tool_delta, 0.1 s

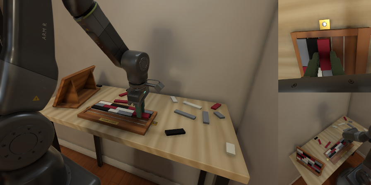R 6 300 524, 7 98 17, -39 18 -90, 23. Base. Camera 342, 0 37 93, 100 0 0

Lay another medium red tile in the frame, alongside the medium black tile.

R499502508500500500491 B500500500
